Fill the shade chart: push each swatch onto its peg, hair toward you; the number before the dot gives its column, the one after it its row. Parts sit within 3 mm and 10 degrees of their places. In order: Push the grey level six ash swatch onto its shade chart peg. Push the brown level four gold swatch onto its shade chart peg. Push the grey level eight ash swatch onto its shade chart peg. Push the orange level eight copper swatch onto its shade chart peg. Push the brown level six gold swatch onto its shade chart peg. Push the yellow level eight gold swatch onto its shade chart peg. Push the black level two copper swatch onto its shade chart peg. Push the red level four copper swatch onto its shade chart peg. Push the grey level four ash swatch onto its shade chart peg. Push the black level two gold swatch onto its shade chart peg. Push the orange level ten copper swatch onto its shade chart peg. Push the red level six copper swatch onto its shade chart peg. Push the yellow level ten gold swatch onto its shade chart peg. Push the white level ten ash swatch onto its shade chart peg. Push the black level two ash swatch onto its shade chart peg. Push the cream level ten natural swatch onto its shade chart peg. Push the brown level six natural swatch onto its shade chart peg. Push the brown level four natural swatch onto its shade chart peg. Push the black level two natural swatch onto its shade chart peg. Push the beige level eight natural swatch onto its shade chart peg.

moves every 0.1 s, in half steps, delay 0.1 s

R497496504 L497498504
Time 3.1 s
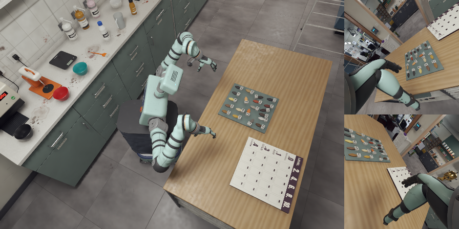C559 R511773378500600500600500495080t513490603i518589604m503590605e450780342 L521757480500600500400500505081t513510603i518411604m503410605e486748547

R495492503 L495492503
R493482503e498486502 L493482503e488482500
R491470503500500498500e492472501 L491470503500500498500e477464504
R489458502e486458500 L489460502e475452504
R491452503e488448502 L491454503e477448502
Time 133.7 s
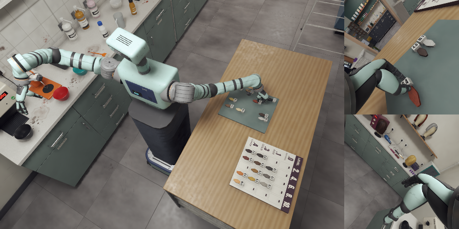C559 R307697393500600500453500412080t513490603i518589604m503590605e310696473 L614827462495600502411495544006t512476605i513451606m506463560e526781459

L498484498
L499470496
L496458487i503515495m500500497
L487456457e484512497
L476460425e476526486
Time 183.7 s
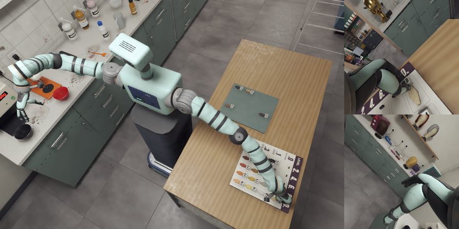C559 R312697383500600500453500412080t513490603i518589604m503590605e315696464 L609826301494600500411495545008t513476605i513448606m506462553e552750367

L498488502t500502500i500498500
L500480502t500505500i500493500m500500501
L501468504t500510500i500489500m500501504
L504458513t500508500m500500505
L521460544i500494499m499500505
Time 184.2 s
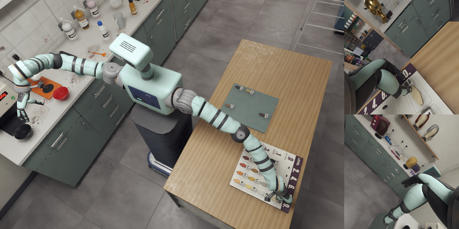C559 R312697383500600500453500412080t513490603i518589604m503590605e315696464 L610821301494600500411495545020t513483605i513439606m506463555e556744370

L534466577502498500500i500498499m499500505
L536478601m500501504
L531490615e518422539
L522496623
R498498502 L509496625502498500500
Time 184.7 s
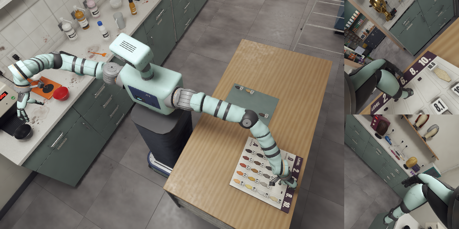C559 R313697383500600500453500412080t513490603i518589604m503590605e315696464 L618816325494600500411495545024t513486605i513435605m506464562e562724381

L495498615
L486500607e477452468
L482498608e477464468
L476494616
L470496621502498500500
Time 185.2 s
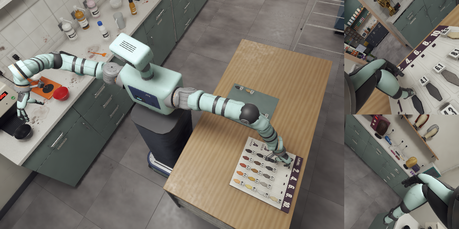C559 R312697383500600500453500412080t513490603i518589604m503590605e315696463 L617816356494600501410495544024t513486605i513435605m506464562e557712375

L464498620
L458498619
L452498616500498500500
L449498611
L447498611
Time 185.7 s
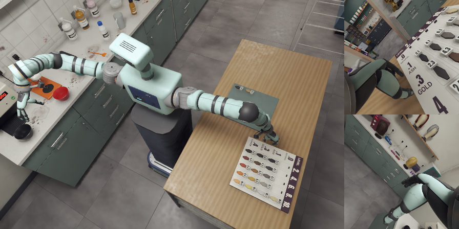C559 R312697383500600500453500412080t513490603i518589604m503590605e315696463 L606816389495600501409495542024t513486605i513435605m506464562e558710377

L443498608502500500500e516518523
L439498607e518524527
L438498605e519532530
L437498607e522534540
L436500605e522542548
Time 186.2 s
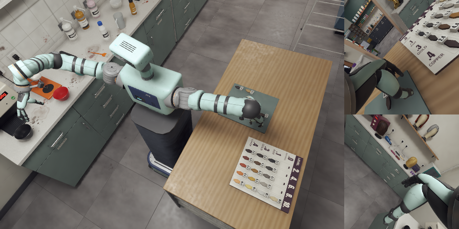C559 R312697383500600500453500412080t513490603i518589604m503590605e315696463 L590816418495600502409495542024t513486605i513435605m506464562e563718386

L434500604500498500500
L432502602
L432504600e515558569
L436510591e508556570
L442516578e502552571
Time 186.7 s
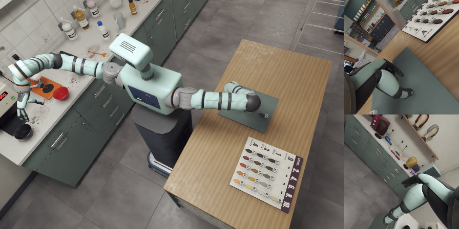C559 R312697383500600500453500412080t513490603i518589604m503590605e315696463 L573817447495600501409495541024t513486605i513435605m506464562e568732404

L460516556e498544548
L477516529e496536522
L490512509502500500500e499516508
Le500504502
hold
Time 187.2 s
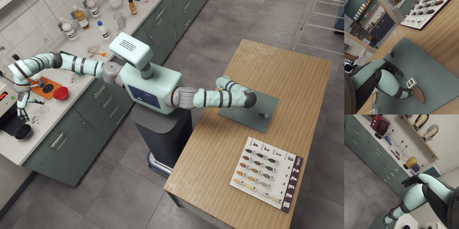C559 R312697384500600500453500412080t513490603i518589604m503590605e315696463 L565822458495600502409495541024t513486605i513435605m506464562e568739412

hold
hold
hold
hold
L500498498
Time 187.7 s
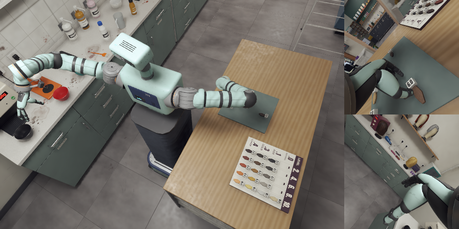C559 R312697383500600500453500412080t513490603i518589604m503590605e315696463 L565822457495600502409495541024t513486605i513435605m506464562e568739412

L501498496
hold
hold
L500500500t500499500
L500510500t500494500i500504501
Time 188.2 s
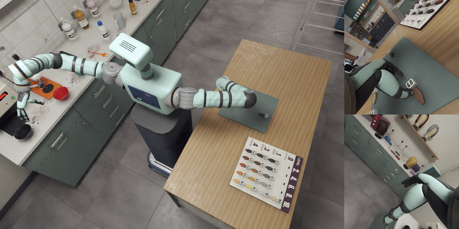C559 R312697383500600500453500412080t513490603i518589604m503590605e315696463 L565822457495600502409495541024t513486605i513435605m506464562e568739411

L498518498
L498520498t500494500i500505500
L500518498t500495500i500507500
L500510498t500495500i500507500
Lt500495500i500506500
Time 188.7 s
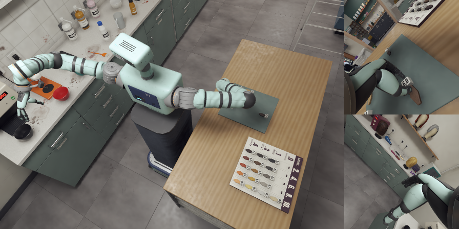C559 R312697383500600500453500412080t513490603i518589604m503590605e315696463 L565827457495600502409495541012t513478605i513443606m506464562e567742412

L498500500t499495500i500507500
Lt499494500i500507500
Lt499494499i500502499
Lt500497499i501506498
Lt501493498i502510497
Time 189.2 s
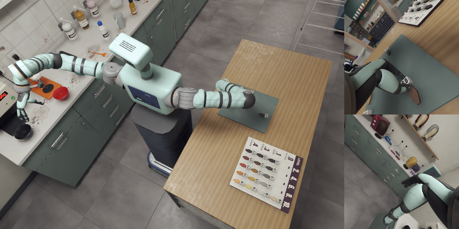C559 R312697383500600500453500412080t513490603i518589604m503590605e315696463 L565827457495600502409495541006t513475605i513448606m506464562e567742412

Lt501489497i502515496m500500498
L500498500t501486496i502516495m500500497
L500492500
L500484498m500500497
L503470494
L510458488
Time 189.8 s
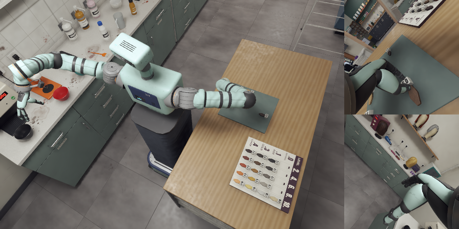C559 R312697383500600500453500412080t513490603i518589604m503590605e315696463 L565824456495600502409495541006t513475605i513449606m506464558e567740411

L531458461m500500497
L552464432
L568474412
L575486401m500500498
L576494397498502500500
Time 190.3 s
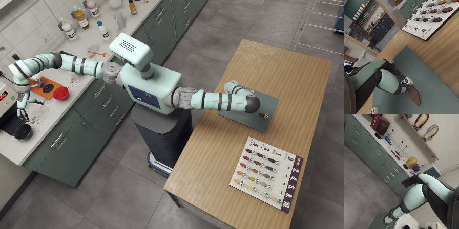C559 R312697383500600500453500412080t513490603i518589604m503590605e315696463 L580816438495600502409494541006t513475605i513449606m506464555e566726394

L576496397
L574496399m500499499
L572496397500502500500
L569496394
L565496393
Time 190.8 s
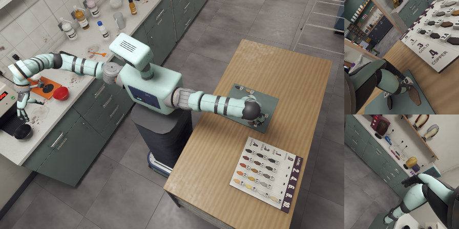C559 R312697383500600500453500412080t513490603i518589604m503590605e315696463 L600816409494600502410494543006t513475605i513449606m506463553e561715381

L563496391
L561496391498502500500
L557496390
L553498387
L548498384500502500500
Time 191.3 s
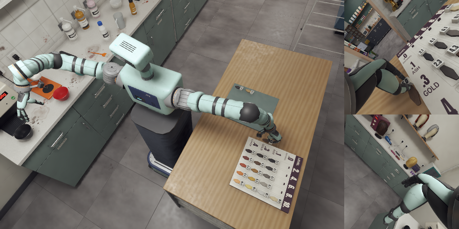C559 R312697383500600500453500412080t513490603i518589604m503590605e315696463 L616816377494600501410494544006t513475605i513449606m506463553e558713376

L542496383
L531496390498502500500
L523496396498504500500
L517498401
L510498402e492536474
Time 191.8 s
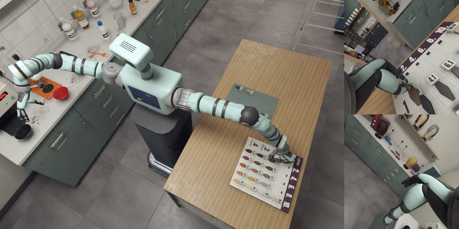C559 R312697383500600500453500412080t513490603i518589604m503590605e315696463 L623817347493600501411494546006t513475605i513449606m506463553e559719375

L502500403498500498500e483540457
L490506405498502500500
L482512414498502500500
L485516445
L492516476
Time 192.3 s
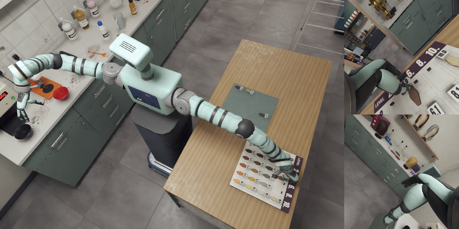C559 R312697382500600500453500412080t513490603i518589604m503590605e315696463 L621820324494600500412494547006t513475605i513449606m506463553e554730364

L496508497
L497500504
hold
hold
Lt502485495i502514495
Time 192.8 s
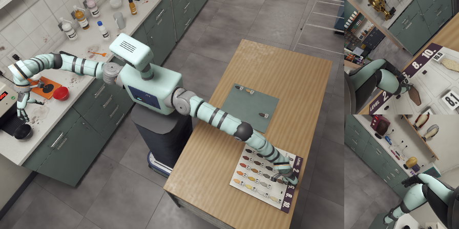C559 R312697383500600500453500412080t513490603i518589604m503590605e315696463 L621821324494600500412495547006t513475605i513449606m506463553e553731364

hold
L499496504
hold
hold
hold
L499502504500502500500
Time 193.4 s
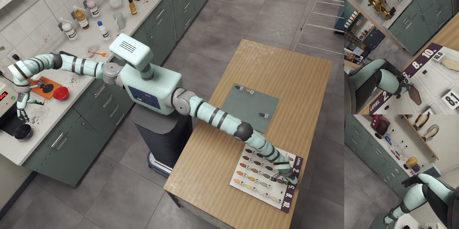C559 R312697383500600500453500412080t513490603i518589604m503590605e315696463 L621821324494600500412495547006t513474605i513449606m506463553e553731364

L499508504500504500500
L500512502
L502514502
L500514502
L500510502
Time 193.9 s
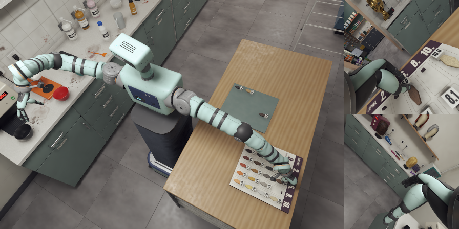C559 R312697383500600500453500412080t513490603i518589604m503590605e315696463 L621825324494600500413494548006t514474605i513449606m506463553e553736364

L498504502
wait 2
L500500502
Lt501489497i502511497
L500498502t500496499i500504499
Lt500501500i500499500
L500496502t500501500i500499500
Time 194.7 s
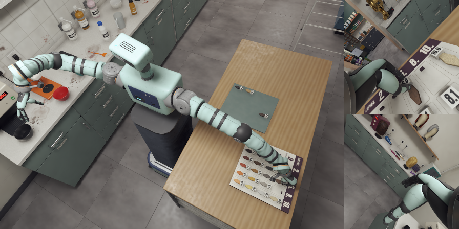C559 R312697383500600500453500412080t513490603i518589604m503590605e315696463 L621826324494600500413495548007t514475605i513448606m506463553e553737364

L500492502t500502500i500498500
L500486502t500502500i500498500
L499480504t500506500i500494499m500500501
L499468508t500510500i500490499m500502503
L499458520i500490499m500501506
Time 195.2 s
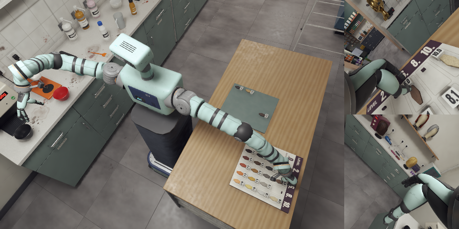C559 R313697383500600500453500412080t513490603i518589604m503590605e315696463 L621822325494600500413495548017t513481605i513441606m506463554e554732365

L498464548t499505500m500501506
L498472575m499500505
L496478584m499499504
L494486584502502500500
L494494584i500501500
